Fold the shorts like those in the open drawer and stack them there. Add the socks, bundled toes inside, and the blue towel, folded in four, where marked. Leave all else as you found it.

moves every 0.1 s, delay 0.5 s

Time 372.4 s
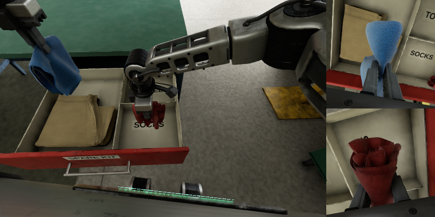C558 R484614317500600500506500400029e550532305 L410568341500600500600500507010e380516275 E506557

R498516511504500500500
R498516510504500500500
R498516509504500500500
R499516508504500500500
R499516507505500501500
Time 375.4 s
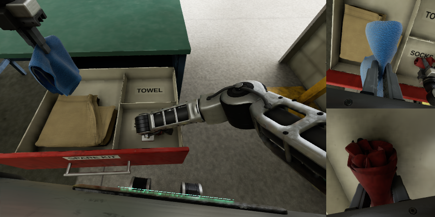C558 R483658320498594534505534406029e543565295 L410568341500600500600500507010e380516275 E506557

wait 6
R500499500499500500510
R500498500498500500519
R500498500498500500500
R500498500498499500509
R500498500497500500500
R500498500497500500508
R500498500497500500500
R500498501497500500510
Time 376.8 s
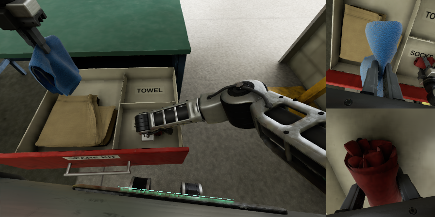C558 R483657320498595532505532406048e543564295 L410568341500600500600500507010e380516275 E506557

R500498501497500500500
R500498500498500500509
R501497500498500500500
R500497500497500500500
R500499500
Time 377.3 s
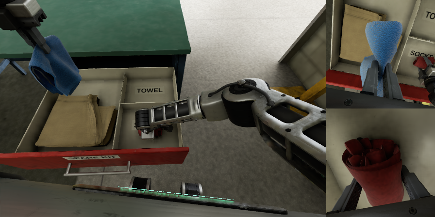C558 R482656320498596527505527404075e543563295 L410568341500600500600500507010e380516275 E506557

hold
hold
hold
hold
hold
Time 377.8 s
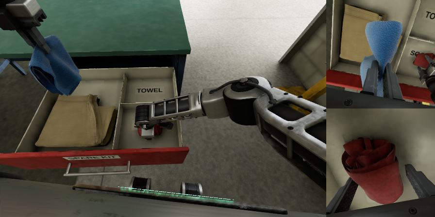C558 R483655320498597522505522403084e544563296 L410568341500600500600500507010e380516275 E506557

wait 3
R500498500500500500503
R500491500499500500500 L500500500500502500500
R500483500498500499504 L501500501500504500500
R500475500497500499500 L501500502500506500500
R500469500496500500503 L502500502500507500500
R501468500495500500500 L503500502500508500500
R501469500495500499500 L503500503500509500500
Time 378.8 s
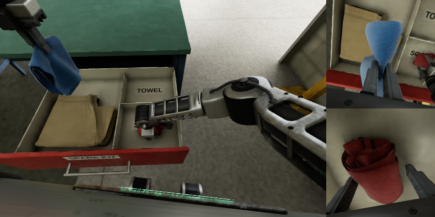C558 R483654320498598522505522403087e544562296 L410568341500600500600500507010e381516275 E506557

R500470499496500499500 L503500503501510500500
R501471499497500500500 L503500504502511501500
R503471500498500500500 L504500504502512501500
R505471500498500500500 L505500505501512500500
R506472500497500500500 L505501505501512500500
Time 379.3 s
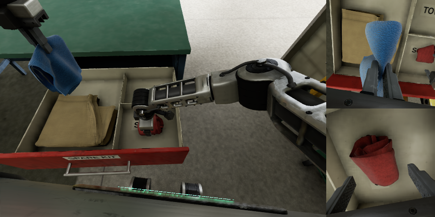C558 R483639320499599515505515401092e547555300 L411568342500600500600500495010e381516276 E506557

R506473500 L506501505502512501500
R507475500498500499500 L507501505502512501500
R508478500497500499500 L507502506501512500500
R509480500497500500500 L507502506501512500500
R510482500498500500500 L508501506502512501500
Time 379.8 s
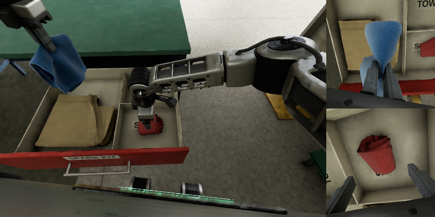C558 R485622320499599510506510401092e552545303 L413568344500600502597501475010e382516277 E506557

R513484500 L510502506503512501500e504497505
R516486499499500500500 L510503507503512501500e505496506
R520487499 L512503507503512502500
R523488499498500500500 L513503507503511502500
R527489499 L515504508503511501500
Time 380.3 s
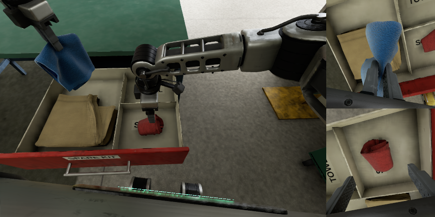C558 R489609320500600506506506400092e557538305 L416569347499600505589503455010e384516280 E506557

R530489499 L516505509503512501500
R532490498499500499500 L517505509503512502500
R533490498 L518505508503512502500
R534490498499500500500 L518506509503511502500
R535491498 L519506509503511502500
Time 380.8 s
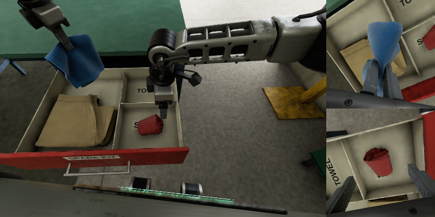C558 R500602320500600503506503400092e568533305 L423571351498599510577508437010e386514283 E506557

R536491498499500500500 L520506509503512501500
R535491497 L519507509503512501500
R534492497498500499500 L519507509503512502500
R533492498 L520507510503511502500
R532491498 L520508510503510502500
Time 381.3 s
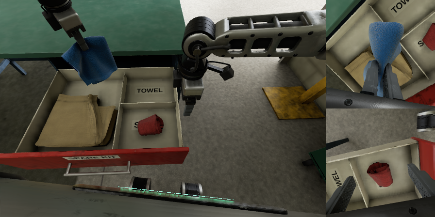C558 R518596319500600502506502400092e585529300 L433574357497599516562514423010e391515289 E506557

R531492497 L520508509503510503500
R531492497e520493480 L521508510504509503500
R531492497 L522510510504509503500e516501511
R532492498 L522511511504509502500e518501512
R532492497 L523511511504509502500
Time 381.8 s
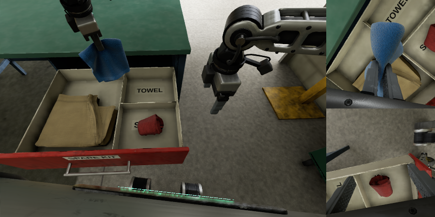C558 R539591318500600500506500400092e604526288 L445579363498598522543520412010e399516296 E506557

R532492497 L524512511504509503500
R532493497 L524512511504509503500
R532493497 L525513511504509503500
R532493497 L525514511504509503500
R529494497 L523512511504507502500
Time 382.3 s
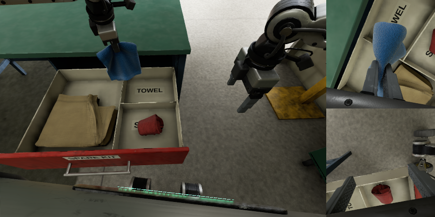C558 R555587317501600500506500400092e613524279 L455583368497596528528527408010e406517302 E506557

R524496497 L520510509503506502500
R518497498 L514508506503505502500
R513498498 L510506504502504501500
L505502503
R502499500 L502500501
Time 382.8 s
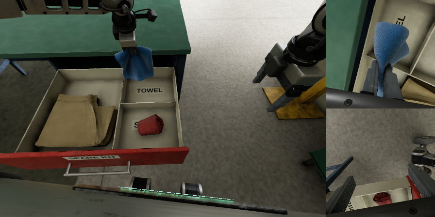C558 R572583316500600500506500400092e622523266 L469591375497594534512534407010e417521308 E506557

hold
R500500500
hold
hold
hold
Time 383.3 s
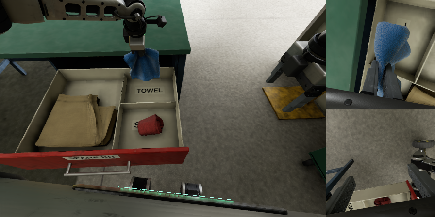C558 R580582315500600500506500400092e625524259 L475594378497593537506537407010e424523311 E506557

hold
hold
hold
hold
hold
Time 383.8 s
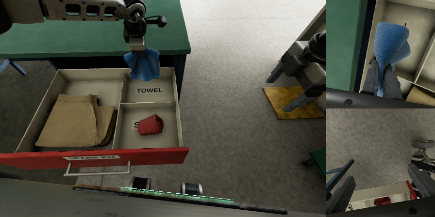C558 R580581315501600500506500400092e625524259 L475594377497593537506537407010e424523311 E506557

hold
hold
hold
hold
L500503501502501501500
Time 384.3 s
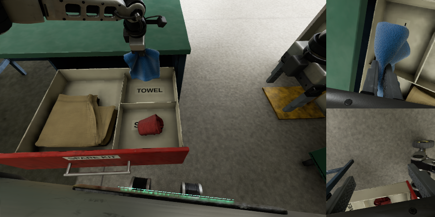C558 R580582315501600500506500400092e625524259 L475594377497593537506537407010e424523311 E506557

L501508501503501501500
L502513502504501500500
L502515503505501500500
L502516503506501501500
L502516504506501501500
L502515504506500500500
L501515505506500500500
L501515506507500500500
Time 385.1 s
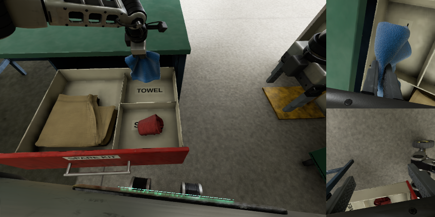C558 R580582315501600500506500400092e625524259 L475599378497591542505542409010e425526311 E506557

L500515507507500500500
L500515507506500501500e507507501
L501515508506501501500
L501513510507501500500
L500513510507500500500
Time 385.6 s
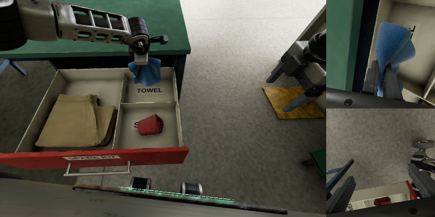C558 R580582315501600500506500400092e625524259 L476608381496586552504552415009e427531311 E506557

L499512510506500500500
L499511511505500500500
L499510512505500500500
L500511512505500500500
L499510514505500501500
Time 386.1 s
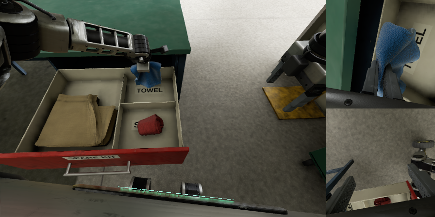C558 R580581315501600500506500400092e625524259 L476616385496579561503561421009e430536312 E506557

L500509514504500501500
L499507513504500500500
L500505512504500500500
L500504509503500500500
L500503506
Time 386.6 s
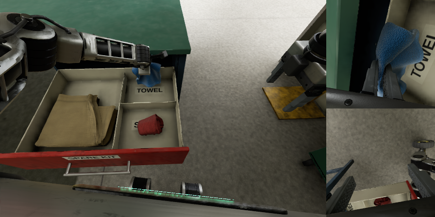C558 R580581315501600500506500400092e625524259 L476622391495574567503567426009e434542312 E506557

L499501504
L500500501501500500500
hold
hold
hold
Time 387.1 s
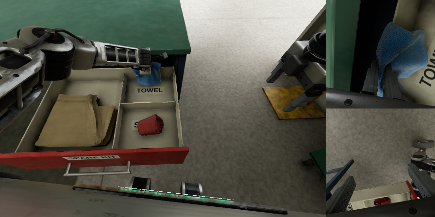C558 R580581315501600500506500400092e625524259 L475625397495571570503571429009e440547311 E506557

hold
L500500501
hold
L500499501
L500499501
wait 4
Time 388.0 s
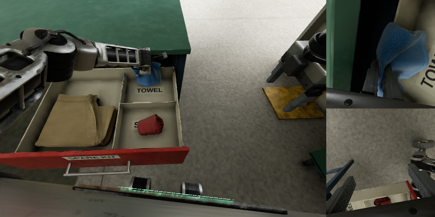C558 R580581315501600500506500400092e625524259 L475625398495571571503571429009e441548311 E506557

hold
L500502499
L501505497
L501506494
L501506492501499499500
L500505490
L500504489
L500503489
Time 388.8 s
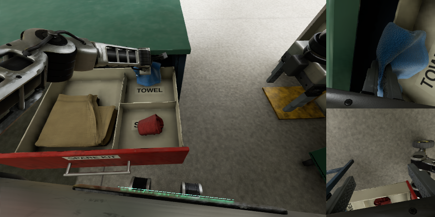C558 R580581315501600500506500400092e625524259 L475626398495571571503571429009e441548311 E506557

L501503489
L501503489500500500500
L500503489
L500503489
L501503489
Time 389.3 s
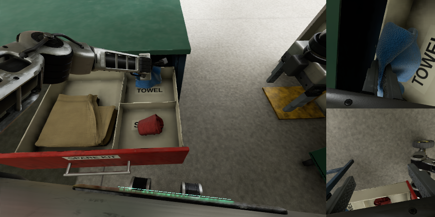C558 R580581315501600500506500400092e625524259 L476629393495570571504571430009e438549310 E506557

L501503491
L500503492
L500503494
L500502496
hold
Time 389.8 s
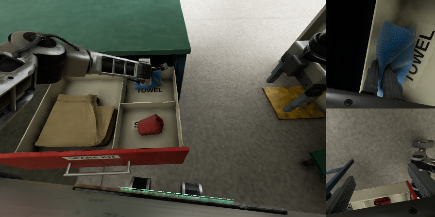C558 R580581315501600500506500400092e625524259 L476630386495571571504571429009e435549310 E506557

L500500499
Le502497501
hold
hold
hold
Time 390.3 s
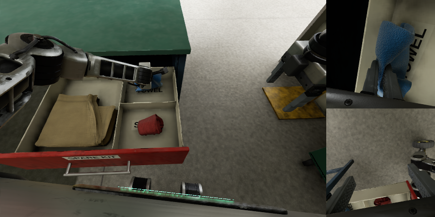C558 R580581315501600500506500400092e625524259 L476632383495571571504571429009e433550310 E506557

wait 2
L500501498
L500502494500500500500
L500504491499500500500
L501506489499500500500
L501507489499500500500
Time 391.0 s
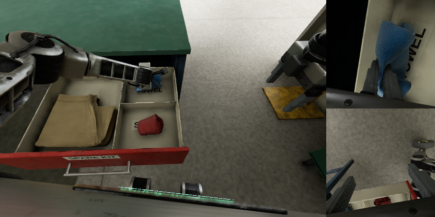C558 R580581315501600500506500400092e625524259 L476632383495571571504571429009e433549310 E506557

L500507489499500500500
L500508489498500500500
L500509489497500500500
L500509490496500500500
L501509490495500500500
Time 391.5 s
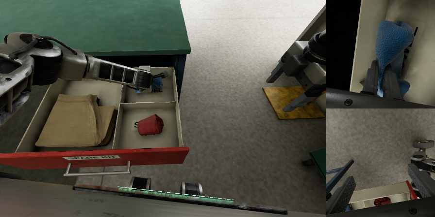C558 R580581315501600500506500400092e625524259 L477634378495572569504569428009e432549309 E506557

L501510490495500500500
L501511490495500500500
L500511491494500499500
L500511491494500499500
L500511491493500500500
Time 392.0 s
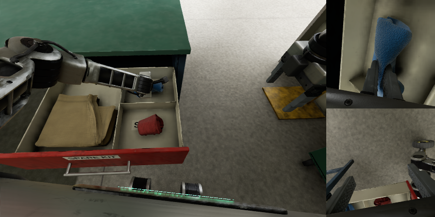C558 R580581315501600500506500400092e625524259 L477639372495576565504565424009e431551309 E506557

L501512491493500500500
L501512493493500500500
L500512494493500500500
L500511496493500499500
L500510497494500499500
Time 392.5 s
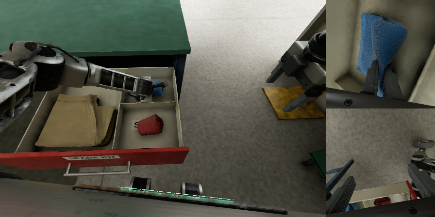C558 R580581315501600500506500400092e625524259 L477645367496582557505557418009e432553308 E506557

L500508499495500500500
L500506499
L501503499498500500500
hold
hold
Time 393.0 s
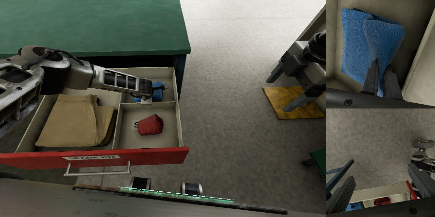C558 R580581315501600500506500400092e625524259 L478651364497588547505547412009e434555308 E506557

hold
L499500500498500500509
L499501501497500500513
L499501502496500500500
L499500502495500500508
L499499503495500499500
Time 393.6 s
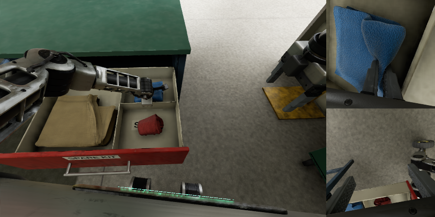C558 R580581315501600500506500400092e625524259 L478653364497590544505544410009e436557307 E506557

L500497502495500499500
L500493499
L501488497e495488504
L500486496e494486505
L500486496
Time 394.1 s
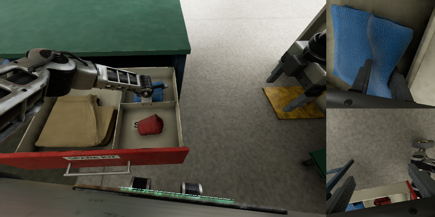C558 R580581315501600500506500400092e625524259 L477654365497592538505539408030e437557308 E506557

L500487495
L500487495500500500503
L500488496
L500490496
L500493498
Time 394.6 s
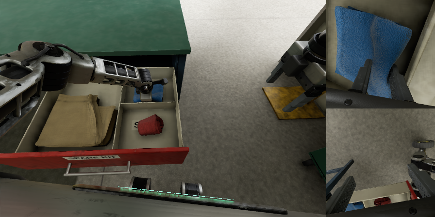C558 R580581315501600500506500400092e625524259 L478649364498594534505535406030e435552309 E506557

L500495498
hold
hold
hold
L501492501500500500506
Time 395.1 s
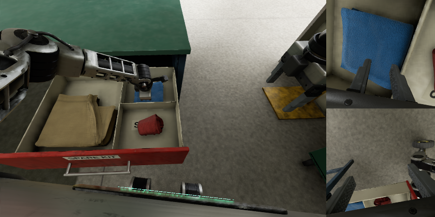C558 R580581315501600500506500400092e625524259 L478642361498594535505535406033e431547310 E506557

L503483501501500500515
L506477502502500501500
L509476503502500501508
L513480505502500500500
L516486506503500500508
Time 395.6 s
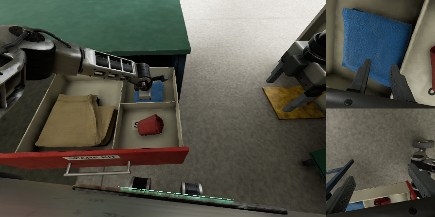C558 R580581315501600500506500400092e625524259 L478641361498594534505535406033e430546310 E506557

L519490509503500500500
L524490511503500500508
L528491512503500501500
L530493513503500501507
L530496513503500500500
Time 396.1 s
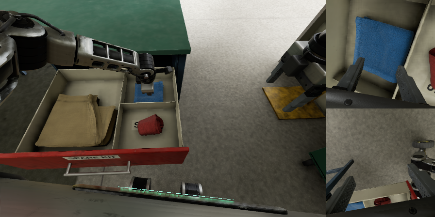C558 R580581315501600500506500400092e625524259 L483629363497592538505538408065e432540312 E506557

L528498513503500500509
L527499513503500500500
L526499513504500500508
L526500514504500500500
L525501514504500500506
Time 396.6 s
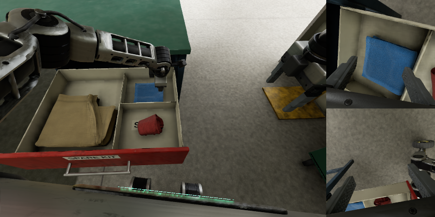C558 R580581315501600500506500400092e625524259 L495625369496590543505543410079e443541313 E506557

L522502513504500500500
L519501512504501500500
L516500511503501499500
L510501506
L503502501501499500500e523508484
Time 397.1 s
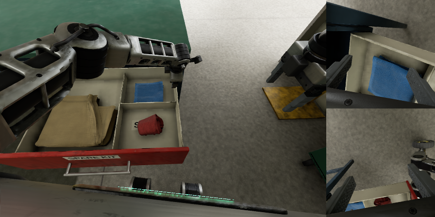C558 R580581315501600500506500400092e625524259 L510624377496588548505548412096e461546310 E506557

L499501501501499501503e512504490
Le503501497
L499500501500500500500
L500500500
hold
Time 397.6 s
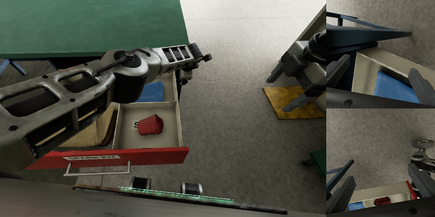C558 R580581315501600500506500400092e625524259 L520625382497585552504552415102e482553299 E506557

hold
L495498501500499499495
L488497499499497498500
L480497499499495497492
L474495497498492495500
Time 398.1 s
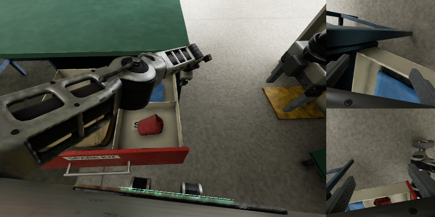C558 R580581315501600500506500400092e625524259 L519625383496585553505553415105e483553298 E506557

L466493496498490494493
L462492496498489494500
L463493496497489494493
L466495497497489493500e464489506
L467497498498489493494
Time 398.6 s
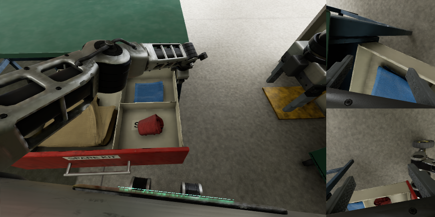C558 R580581315501600500506500400092e625524259 L514624382496586552511552415093e470550306 E506557

L467498498499488493500
L468499498499486493495
L469499499499486493500
L470498500499486493495
L471498500500486493500
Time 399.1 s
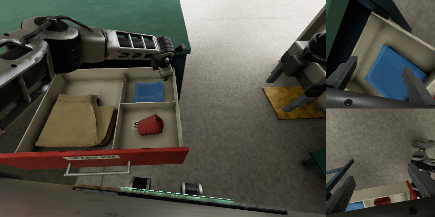C558 R580581315501600500506500400092e625524259 L492620379497588547538545419073e442542312 E506557

L471499500500486493495
L471500500499486493500
L471500500499486493494
L472500500499486493500
L472500500500486493495
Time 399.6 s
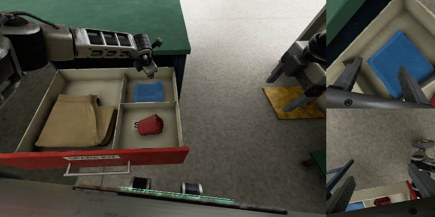C558 R580581315501600500506500400092e625524259 L476619378497589546561538431063e429541311 E506557

L471500500500486493500
L471501500500486493496
L471502500500486493500
L471503501499486493496
L471504501499485493500e488499494
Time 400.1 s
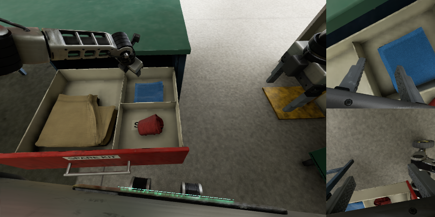C558 R580581315501600500506500400092e625524259 L460619378497590544582527450047e417541307 E506557

L472504501500485493495
L472505502500486493500
L472506502500487494497
L476506501500488495500
L481505501500490495500
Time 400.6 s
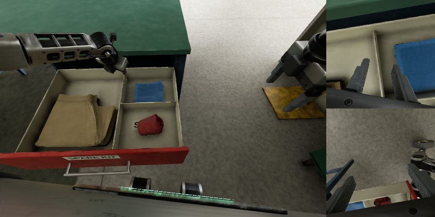C558 R580581315501600500506500400092e625524259 L444620378497590543596515475039e407542301 E506557

L485504501500492496500
L489503500500495498500
L495502500500497499500
hold
hold
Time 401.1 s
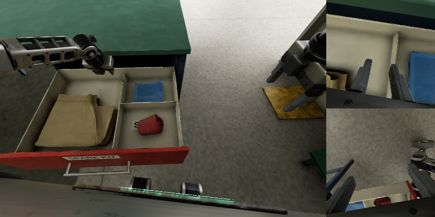C558 R580581315501600500506500400092e625524259 L430623378497591542600503500031e401543297 E506557

L502499500
L508500499
L516500497500501500507
L525502495
L531503494501501501506
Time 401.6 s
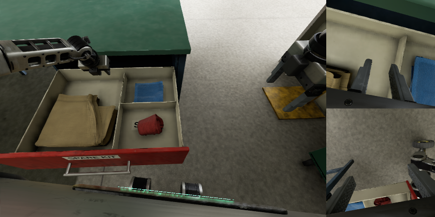C558 R580581315501600500506500400092e625524259 L426624378497591542600500507031e399544296 E506557

L533504494
L532505494500500500505
L532506494500500500500
L531507494501501500505e516503508
L532508494
